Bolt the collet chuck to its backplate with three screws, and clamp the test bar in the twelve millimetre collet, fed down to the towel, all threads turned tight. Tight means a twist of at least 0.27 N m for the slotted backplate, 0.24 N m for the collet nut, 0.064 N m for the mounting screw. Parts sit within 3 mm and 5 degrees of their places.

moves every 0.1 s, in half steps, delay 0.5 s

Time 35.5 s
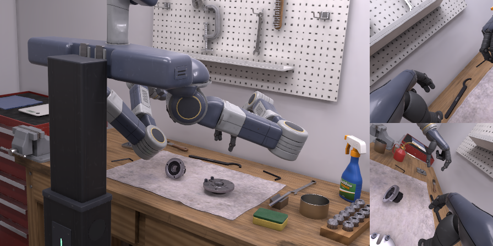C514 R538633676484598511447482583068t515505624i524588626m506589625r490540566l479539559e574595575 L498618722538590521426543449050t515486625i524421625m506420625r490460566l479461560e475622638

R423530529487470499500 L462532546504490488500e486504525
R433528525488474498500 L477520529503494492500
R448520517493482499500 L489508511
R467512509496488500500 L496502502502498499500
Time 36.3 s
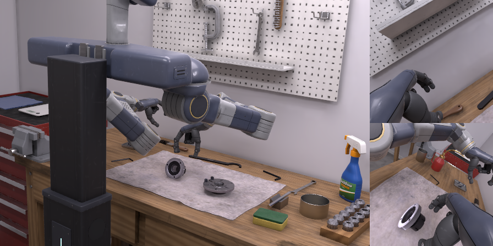C514 R506647688489598484416499554068t515505624i524588626m506589625r490540566l479539559e560594610 L480630747552579533444560443050t515486625i524421625m506420625r490460566l479461560e469624651

hold
hold
R500500496 L500498496
R503500497
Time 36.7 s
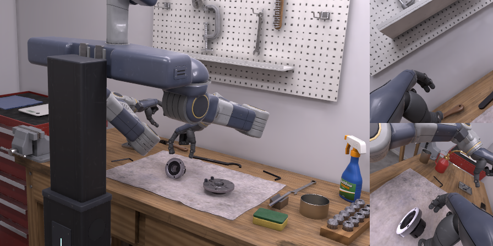C514 R503648689490598482414500551068t515505624i524588626m506589625r490540566l479539559e556594615 L480630747552579534445561443050t515486625i524421625m506420625r490460566l479461560e469624651

R503500497 L500498496
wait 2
R498510494500502500500
R494522491500504500500
R491536489500506500500
R490544487501506502500e499520492
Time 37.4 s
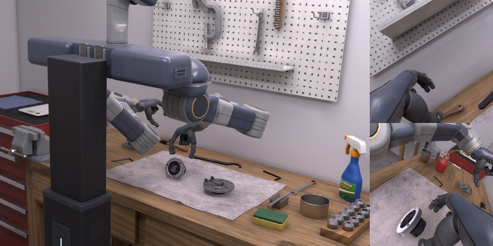C514 R504648689490598482414500551068t515505624i524588626m506589625r490540566l479539559e556595615 L481630747552579534445561443050t515486625i524421625m506420625r490460566l479461560e469624651

R493546488500504500500
R494542490500504500500
R494530491
R498516494
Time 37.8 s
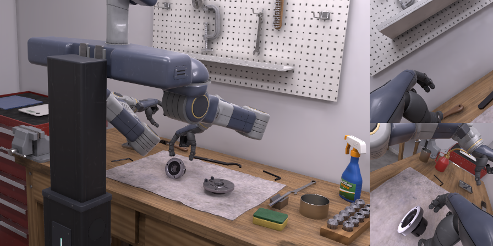C514 R504651689489598482415500552068t515505624i524588626m506589625r490540566l479539559e556596614 L481630747552579534445561443050t515486625i524421625m506420625r490460566l479461560e469624651

R498506496
hold
hold
Rt500505500i500497500m500496500
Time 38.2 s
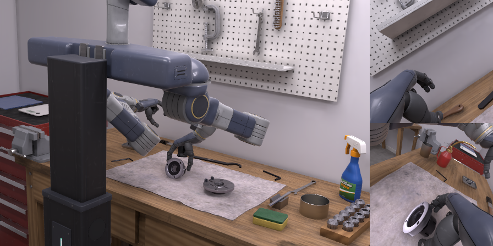C514 R502661687488598482417500555068t515505624i524588626m506589625r490540566l479539559e556601611 L481630747552579534445561443050t515486625i524421625m506420625r490460566l479461560e469624651

Rt500512500i500489500m500488500
Rt500512500i500489500m500488500
Rt500511500i500489500m500488500
Rt500502500i500500499m500499500
Rt501517497i499494499m500493498r500500498l500500498
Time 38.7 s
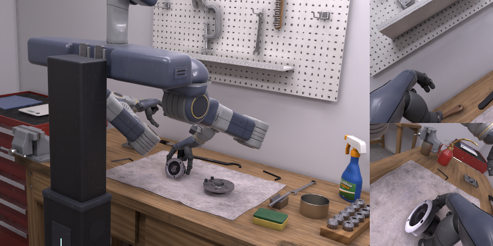C514 R501663686488598482417500556068t515505624i524588626m506589625r490540566l479539559e556602611 L481630747552579534445561443050t515486625i524421625m506420625r490460566l479461560e469624651

Rt502532491i498487497m500486495r500500497
Rt503538487i498482496m500482493r500500497l501500497
Rt503536488r500500497
Rt503539486i499478495m499478492r500500497l501501498
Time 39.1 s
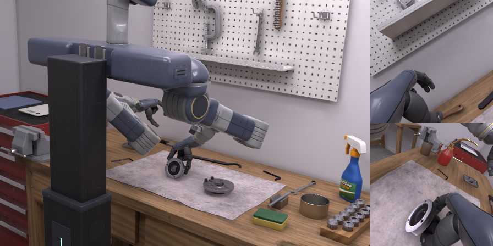C514 R501663686488598482417500556046t515516625i524577626m506577626r490540566l479539559e556602611 L481630747552579534445561443050t515486625i524421625m506420625r490460566l479461560e469624651

Rm499478493r500500497l500500498
Rr500500497l500500498
Rt504538487i498481496m499480494l500500498
Rt503535489i498483497m499482495r500501498l500501498
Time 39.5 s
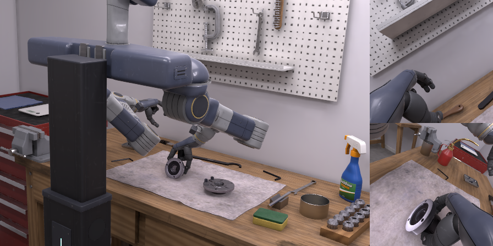C514 R502663686488598482417500556043t515519624i523577625m506577625r490540563l479539557e556602611 L481630747552579534445561443050t515486625i524421625m506420625r490460566l479461560e469624651

Rt503532490i498485497m500483495l500501498
Rt503530492i498486497m500484496r499501498
R499496498t503528493m500485496r499501499l500501499
Rt502527493i499487497m499486496r500501499l500501499
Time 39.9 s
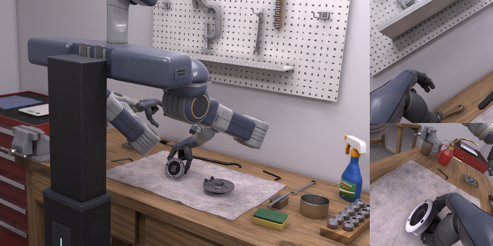C514 R502663686488598482417500556043t515518624i524576625m506576625r490540560l479540554e556602611 L481630747552579534445561443050t515486625i524421625m506420625r490460566l479461560e469624651

Rt502526494i499488498r500502499
hold
Rt502530492i499486498m500485496
R497496499502500499500t503533491i499484497m500483495
R497494497t503535489i499483496m500482494
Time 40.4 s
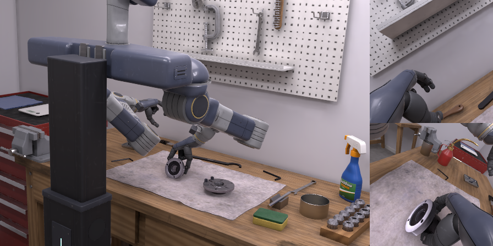C514 R502663686488598482417500556043t515517624i523576625m506576625r490541557l478541552e556602611 L481630747552579534445561443050t515486625i524421625m506420625r490460566l479461560e469624651

R495490493502500499500
R494486490504500498500
R492484486505500496500
R489482483505500496500
R489478483504500498500t503533490i498485497m499484495
R489480483504500498500t503532491m499484496
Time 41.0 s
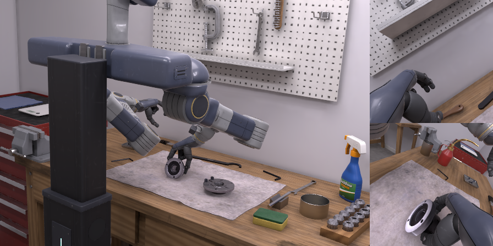C514 R501663686488598483417500556043t515517624i524576625m507576625r490543556l478542551e556602611 L481630747552579534445561443050t515486625i524421625m506420625r490460566l479461560e469624651

R491484482503500497500t503531491i498486497m499485496e510488494
R489484483503500497500t503530492e510488494
R489484483504500498500e510492492
R488488481504500498500i499486497e509494490
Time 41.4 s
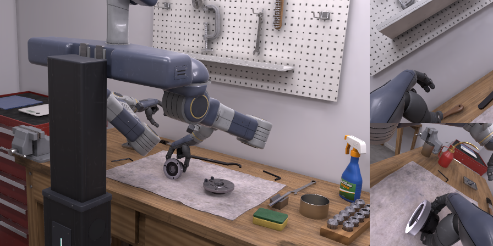C514 R500660684491599486417500556043t515517624i524576625m507576625r490543556l478542551e558601608 L481630747552579534445561443050t515486625i524421625m506420625r490460566l479461560e469624651

R487490479504500498500e509494490
R487490479504500498500
R487492479503500497500
R485494480503500497500
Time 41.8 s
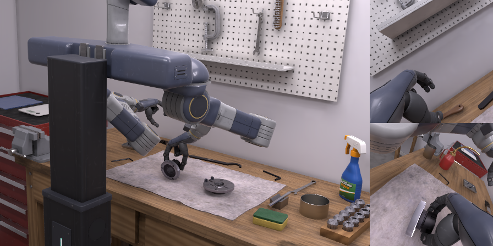C514 R497657680493599489417500556043t515517624i523576625m506576625r490543556l478542551e561599606 L481630747552579534445561443050t515486625i524421625m506420625r490460566l479461560e469624651

R488498481504500498500
R488498481504500498500
R485498480504500498500t502528493i498488498m500486496
R485500480503500497500t502527493
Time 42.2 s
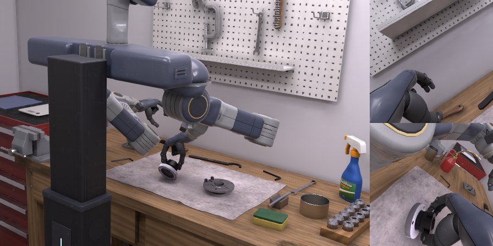C514 R495656677494600492417500556043t515517624i524576625m506575625r490543556l478542551e563598604 L481630747552579534445561443050t515486625i524421625m506420625r490460566l479461560e469624651

R488502481505500496500t502525493i498490498
R488504481506500498500t501524494m501487496
R488504481504500498500e504498494
R489506483503500497500t501525494i498489498m501486496e502496499
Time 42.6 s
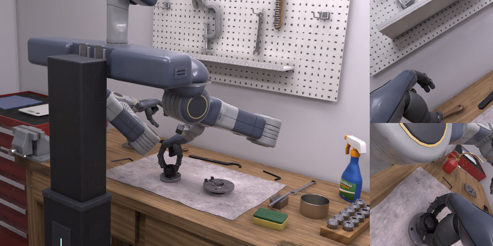C514 R493656673496600495417500556042t516518624i525574625m505576625r490543556l478542551e564598602 L481630747552579534445561443050t515486625i524421625m506420625r490460566l479461560e469624651

R492508486t501526493
R493508488t501527493m500485496
R494508491499498498500i498488498
R497508493t502529492m501484495
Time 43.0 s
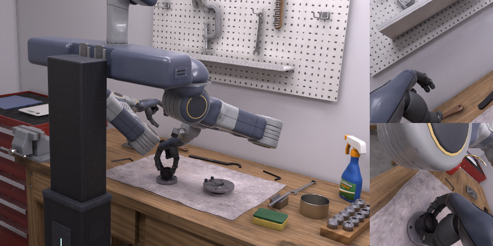C514 R490657669498600498417500556042t516518624i524575625m505576626r490543556l478542551e565599600 L481630747552579534445561443050t515486625i524421625m506420625r490460566l479461560e469624651

L499498498
hold
hold
R498502494
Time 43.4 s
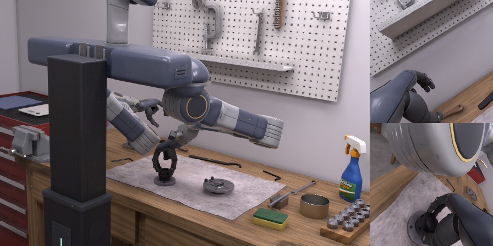C514 R489658667499600500417499556042t516518624i524575625m505576625r490543556l478542551e565598599 L481630747552579534445561443050t515486625i524421625m506420625r490460566l479461560e469624651

R498494494
R498478494
R498462496
R499452498e507474506
R500454500t501527492m500485495e507474506
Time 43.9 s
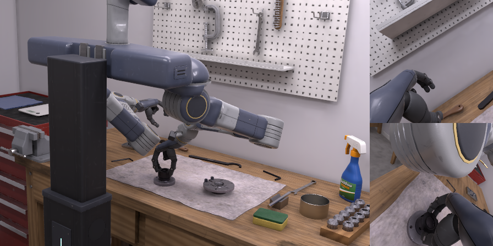C514 R488658667500600501417499556042t515519624i524574625m505576625r490543556l478542551e565598599 L481630747552579534445561443050t515486625i524421625m506420625r490460566l479461560e469624651

R499464498e504482505
R497474499e503488503
Re501494502
R499492498
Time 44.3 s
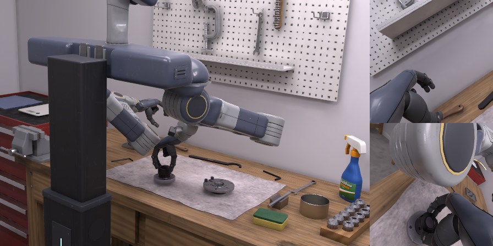C514 R488653667500600500417500555042t516519624i524575625m506576625r490543556l478542551e566597600 L481630747552579534445561443050t515486625i524421625m506420625r490460566l479461560e469624651

hold
hold
hold
hold
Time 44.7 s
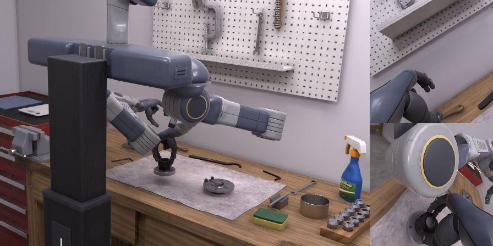C514 R488647667500600500417500555042t516519624i524575625m505576625r490543556l478542551e567592601 L481630747552579534445561443050t515486625i524421625m506420625r490460566l479461560e469624651

R499496498
R499498498
hold
hold
